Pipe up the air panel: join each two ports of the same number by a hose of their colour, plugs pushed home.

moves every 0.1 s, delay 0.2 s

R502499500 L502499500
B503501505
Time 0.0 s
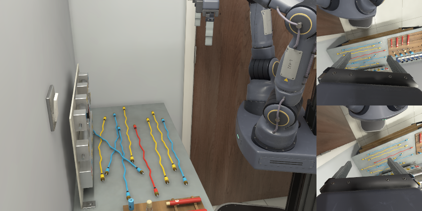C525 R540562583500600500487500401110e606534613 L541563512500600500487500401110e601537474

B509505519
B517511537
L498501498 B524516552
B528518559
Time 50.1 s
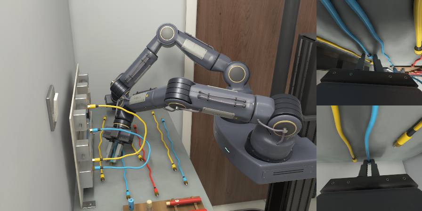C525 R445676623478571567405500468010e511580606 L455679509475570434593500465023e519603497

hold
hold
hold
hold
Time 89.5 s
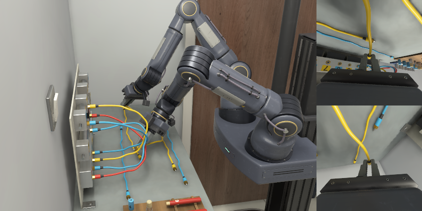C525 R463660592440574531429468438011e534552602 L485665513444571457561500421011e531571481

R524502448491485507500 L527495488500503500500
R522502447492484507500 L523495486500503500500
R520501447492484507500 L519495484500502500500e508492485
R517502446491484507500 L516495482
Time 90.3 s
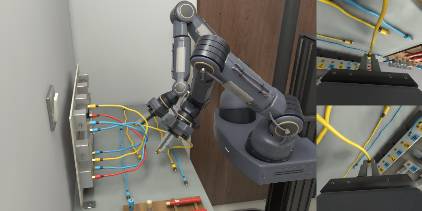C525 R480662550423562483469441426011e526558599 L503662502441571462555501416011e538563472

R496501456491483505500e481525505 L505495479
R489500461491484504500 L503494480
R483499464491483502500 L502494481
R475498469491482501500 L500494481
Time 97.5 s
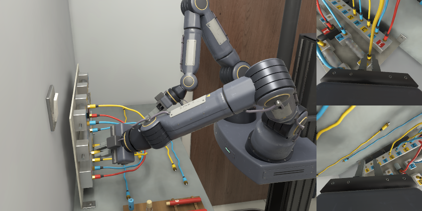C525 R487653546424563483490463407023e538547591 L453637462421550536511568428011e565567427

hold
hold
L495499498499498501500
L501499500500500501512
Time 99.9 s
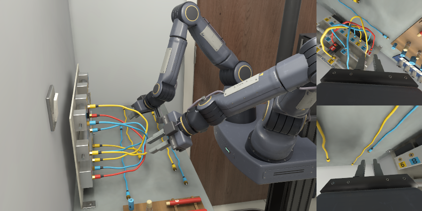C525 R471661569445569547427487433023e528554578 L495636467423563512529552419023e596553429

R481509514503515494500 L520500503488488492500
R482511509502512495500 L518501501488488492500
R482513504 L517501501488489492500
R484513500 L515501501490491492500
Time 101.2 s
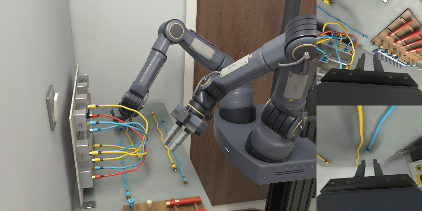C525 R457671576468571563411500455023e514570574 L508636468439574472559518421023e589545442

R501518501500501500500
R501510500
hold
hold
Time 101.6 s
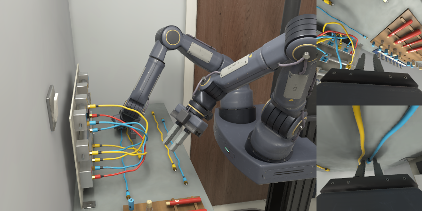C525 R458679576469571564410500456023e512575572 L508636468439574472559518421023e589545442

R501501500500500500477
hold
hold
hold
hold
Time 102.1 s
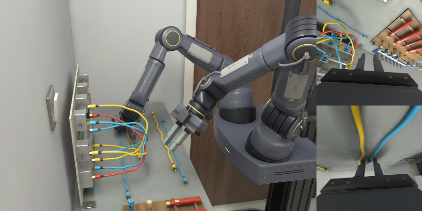C525 R458679576469570564410500456023e511576572 L508636468439574472559518421023e589545442

R501501501
hold
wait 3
R500494506499501500500 L500507516499496498500
R499489513499504500500 L499515531498491497500
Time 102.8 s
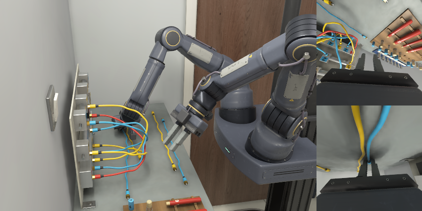C525 R458679576469570564410500456011e511576571 L508636468439574472559518421023e589545442

R497491527500509500500 L497520539497489496500
R496495540500512500500 L496522541497488496500
R495498546500509500500 L495524542496487497500
R495499548500505500500 L493526542496486497500e432535546
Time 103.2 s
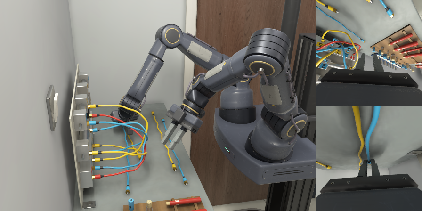C525 R457676584475571566406500465011e512574575 L507643481447576462569513429023e567553442

R494499547500502500500 L490526540496486498500e443536549
R494499545 L487526537496486498500e454535550
R494499544 L483526533496487498500e465534548
R495497543 L479525529496487499500e473534545
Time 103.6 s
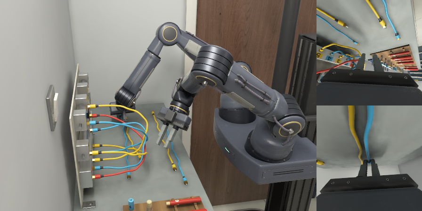C525 R454676605480571568404500471011e511574586 L503655498460575448583506445023e538567460

R496488534 L475522524496487500500e479533540
R497479526 L471521520497486500500e483533536
R499481516 L469516511498487500500e488529528
R500488509 L466511504498488500500e491526523
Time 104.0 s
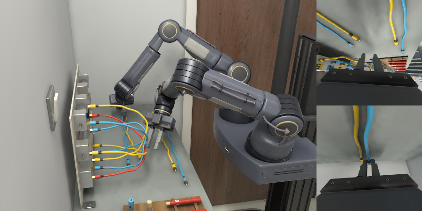C525 R451672623480571567404500471011e514571596 L491666511475572435594501466023e524585484

R501497502 L464505498499489500500e493523517
R501505498 L464501494500489500500e495521514
R501514496 L470499493500491501500e497517511
R501519495 L479498494500493501500
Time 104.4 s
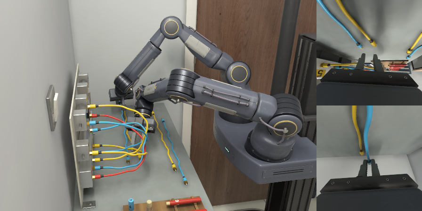C525 R451670625480571568404500471011e515571597 L476670512489570430599499483023e520595493

R502513496 L490498496
R502504497 L498499498
hold
R501499499
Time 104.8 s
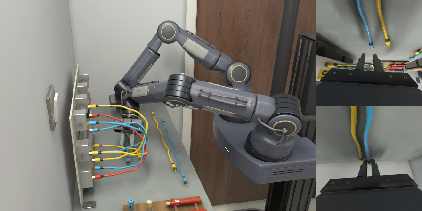C525 R451676624480571568404500471011e512574596 L470670511493570429599499490023e520599495

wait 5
L500499498
hold
hold
hold
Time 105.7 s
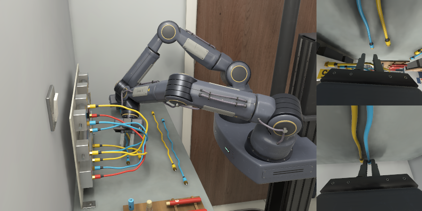C525 R451676624480571568404500471011e512574596 L470670510493570429599500489023e520599495

L503510500501501500500
L505521500501503500500
L504523499
L502518499
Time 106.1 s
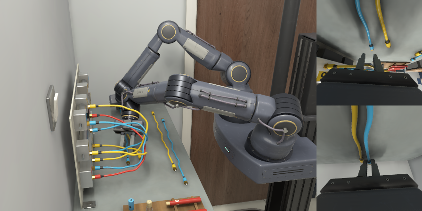C525 R451676624480571568404500471011e512574596 L470673510492571430599500488023e520599495

L501511499
hold
hold
L501501499500500500477
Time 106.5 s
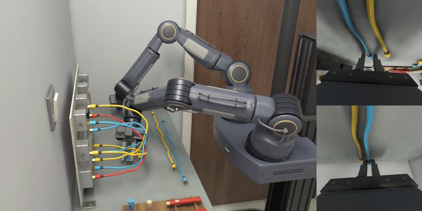C525 R451676624480571568404500471011e512574596 L471679510491571430599500487023e519603495

hold
hold
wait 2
L501501499
hold
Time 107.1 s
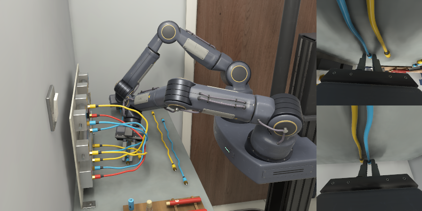C525 R451676624480571568404500471011e512574596 L471679510491570429599500487012e519603496

hold
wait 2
R503491500 L503490500
R507483500 L507479500
R513477501 L513469501
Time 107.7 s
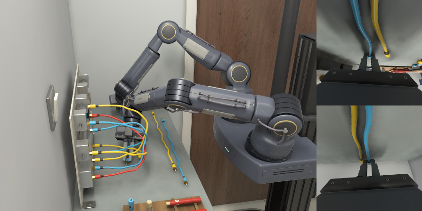C525 R451676624480571568404500471011e512574596 L471679510491570429599500487011e519603496

R518475502 L520468502500501500500e507471494
R519476501500498500500 L528479504500505500500e508471494
R517479498499496499500 L534492506500510500500e507477493
R514482494498494499500 L530499507499514499500
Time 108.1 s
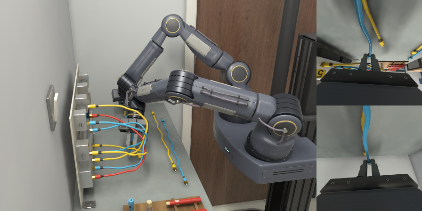C525 R457666624479571567404500471011e520564598 L477667511489571430599500485011e522590492

R512484492498492499500 L522500507498516498500
R511486491498490499500 L513501508498517497500
R510488489498489499500 L506500508498518497500
R509489487498489499500 L499500508497518497500
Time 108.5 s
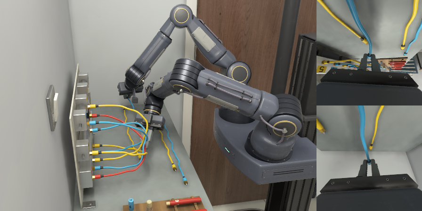C525 R462660623474573564407500463011e526558600 L488667514477570432594499467011e524585491

R508489485498488499500 L494500508496519497500
R508491485498486499500 L489499508496518497500e500500500
R508492484498486499500 L486498508497518496500e500500498
R507493484498486499500 L483498507497518496500e500499497
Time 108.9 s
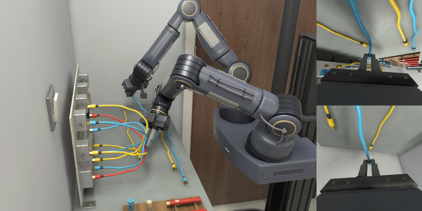C525 R465655617465575556415500447011e534552603 L488667518463568437582492443011e525582492

R507494483498486499500 L481497507496518497500e500499498
R508495483499486500500 L478497507496518497500
R507495483499486501500 L476496507496518496500
R507495482499487501500 L475495506495518496500
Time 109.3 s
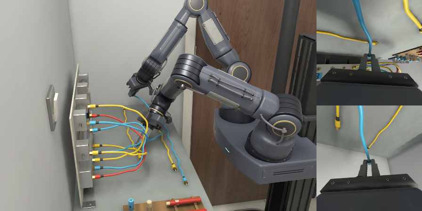C525 R468653611455577545428500430011e541547605 L480666522450567445563484424011e525582492

R508496482500488501500 L475495505495517496500
R507497483501488501500 L474496504495517496500
R507498482500488501500 L473495503495517497500
R507498482500489502500 L472495502495514498500
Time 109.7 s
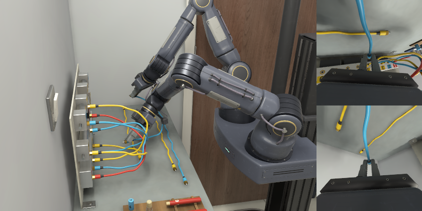C525 R471651602445577534446498416011e547544606 L467665525441567456537473411011e525581490

R507498483501490503500 L472496501496511498500e496508496
R506498484501492503500 L472498498497507499500e495511496
R506499486501493502500 L474498495
R504499491 L484499496
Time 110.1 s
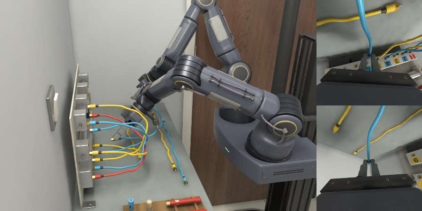C525 R474650595438574525460498408011e549543606 L455663526435567463518466408011e524584488

hold
hold
hold
hold
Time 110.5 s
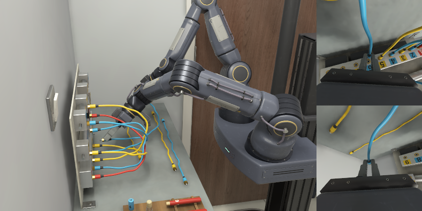C525 R475650592436573523464498407011e549543606 L449663524435566463517465408011e523585488

L493496499
L485494499
L485495499
L489497498
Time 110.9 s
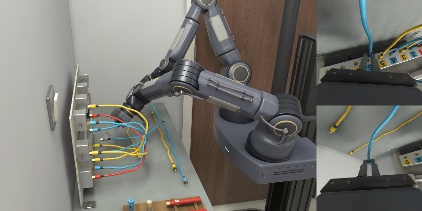C525 R475650592436574523464498407011e549543606 L447662524435566463517466408011e523586488

L490498496500500501500
L488499495500500502500
L486498494500500503500
L484498493
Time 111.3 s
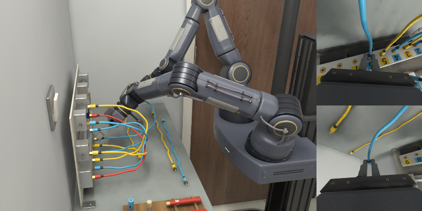C525 R475650592436573523464498407011e549543606 L441662524435566463517466408011e522588490

L484498493499500503500
hold
hold
L486498493
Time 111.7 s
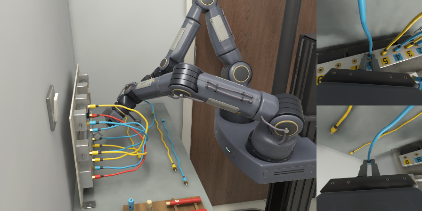C525 R475650592436573523464498407011e549543606 L440662523435566463518465408011e522589490

hold
L493498496500500502500
L501498499501500501512
L502499500
L502499500500500501500
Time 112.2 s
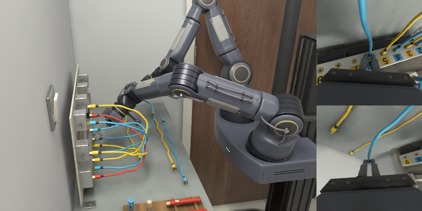C525 R475650592436573523464498407011e549543606 L440662523435566463518465408011e522589490

hold
hold
hold
R500497499500499500500 L504498500
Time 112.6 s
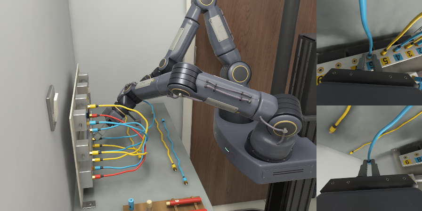C525 R475650592436574523464498407011e549543606 L440662524435566463518466408023e522589490

R490485499499495500500 L519498503e502494495
R479472497498491500500 L533497506e504488494
R473463489498487501500 L537495507e506485496
R471460479499485503500 L533494507501500500500
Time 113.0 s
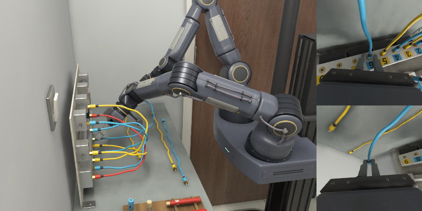C525 R473648592436574521467497406011e551543606 L443662524435566463518466408023e523587490

R475462468501483503500 L529492503502498500500
R479464459502482503500 L528490498503496501500
R483468453502482502500 L528491495505495502500
R484471452503483502500 L528492494506494503500
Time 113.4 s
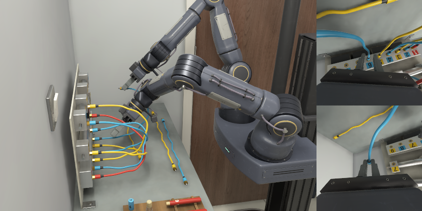C525 R460631582431572503491496400011e557540607 L458659527435567463519468407023e526579487

R482474453503485501500 L527492493507492504500
R479477456502488501500 L526492492507491504500e505491490
R476487472501494500500 L523494492506492504500
R475494485 L521495493506492504500
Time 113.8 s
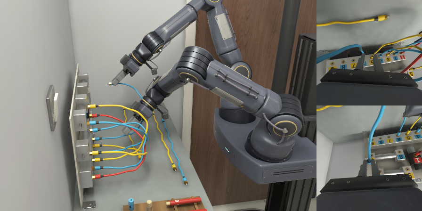C525 R453620564430571491512499401011e553541606 L469656525435567463528476407023e529574485

R485499496 L512496496
R495499500 L505498499501498501500
R501499501500500501500
hold
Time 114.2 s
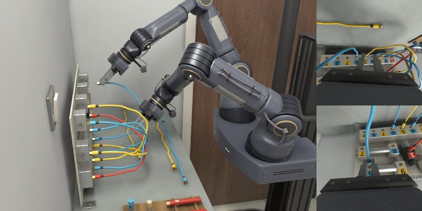C525 R443617556431571488518500402011e545545603 L476654522436566462539485409023e531571482

hold
R501499499
R500498499
R494496498
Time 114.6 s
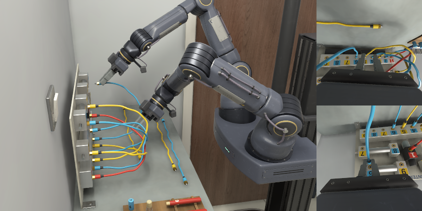C525 R443617556430571488518500402011e545545603 L477654522435566462539485409023e531571482

R488494497
R487496497
R489498497
R490498497500500502500
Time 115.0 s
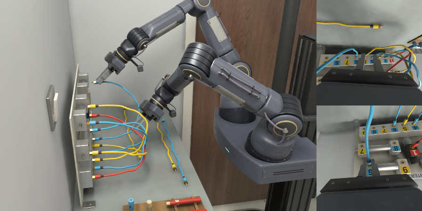C525 R439615555431571488518500402011e542546603 L477654522436566462539485409023e531571482

R490498497
R487498497499500503500
R483497496499500504500
R484497497
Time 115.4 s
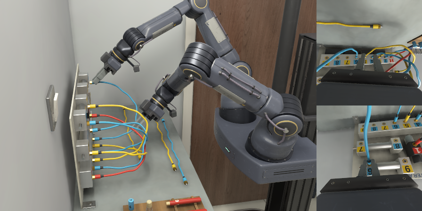C525 R436615555430571488517500402011e539547602 L477653523435566462539485409023e531571482

hold
hold
hold
R495498498499500502500
R501499499500500500512
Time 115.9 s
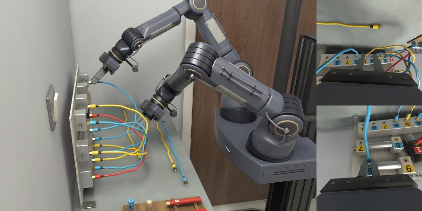C525 R435615555430571488517500402011e538549602 L477653523435566462539485409023e531571482

R502499499
hold
hold
R505498500
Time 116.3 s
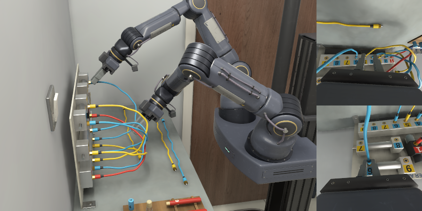C525 R435615554431571488517500402020e538548602 L476654522436566461539485409023e530571482

R517497503 L504500499501499499500
R529496506 L507501498502497499500
R534494507 L511501497502495499500
R532494507 L513502497502493498500
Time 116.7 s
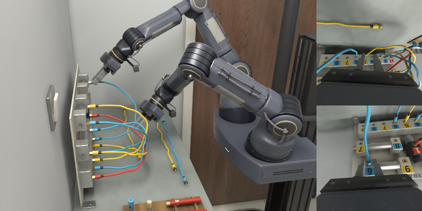C525 R439615555430571488517500402023e544545604 L477654522437567461540486410023e531571482

R528498512500504500500 L513504498502492498500
R525503520500510500500 L515505497503491498500
R522508526500515501500 L517506497503491499500
R520513532500518501500 L518506497503490499500
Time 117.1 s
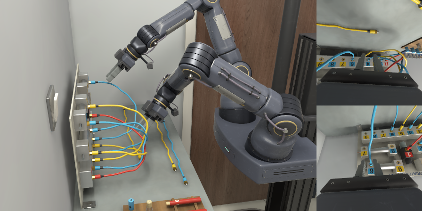C525 R451613559430571490515500401023e553542606 L482655521442569458548487413023e531571483

R517518537500519501500 L518507498503489499500
R515521539500519501500 L518507498503489500503
R512524540500519501500 L517508498502489500500e496507504
R510526542500519501500 L517508499502488501500e495508505
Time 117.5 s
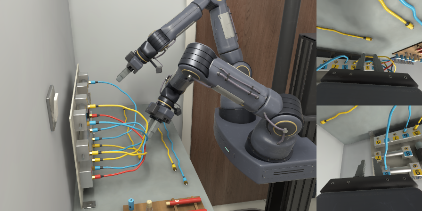C525 R459619573428569507490500400023e559539606 L489658520450572453560490421023e530572484

R508530543500519501500 L517509499502488501500
R507530541500519501500 L515508500502488502500
R506531541500519500500 L513509500501488502500
R504532540500519500500 L510509499500488502500
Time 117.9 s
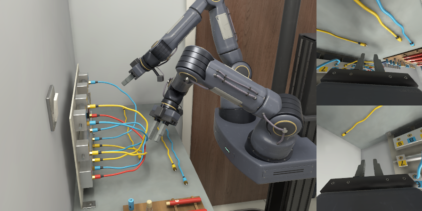C525 R464632593433568529460500408023e553541606 L497662520458574447574494434026e528575488

R502532539500519500500 L507509499500488502500
R501530536500519500500 L504508499500488503500
R500529535500520500500 L500507498500488503500
R498529531500519499500 L494506498500488502500
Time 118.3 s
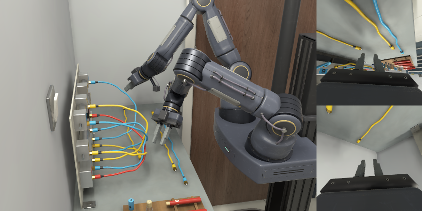C525 R465645609442569544439499421023e545545605 L500666520465573441584497446026e527578491

R496527527499519499500 L488505496500488502500e494514503
R494525523499518499500 L481504495499488502500
R492522517499516499500 L473502494500489501500
R490520512499513499500 L469500493500490500500
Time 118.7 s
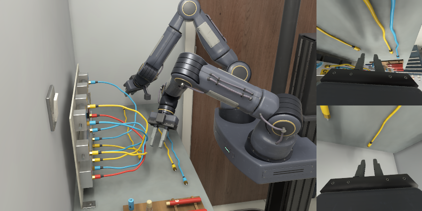C525 R463658623458569558419500442023e532553603 L497669519474571435593500463026e525583494

R486517504 L473499493500491500500
R485515499500502500500 L480499495500493500500
R491508497 L490499498500496500500
hold
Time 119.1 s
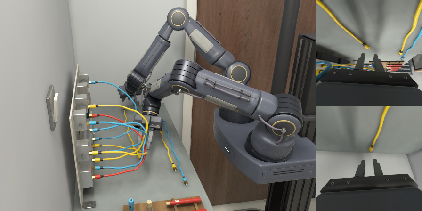C525 R457668628471571564409500458023e520565602 L484670517486571431598500479026e523589496

hold
hold
hold
R501509501 L501510499500499501500e497510500
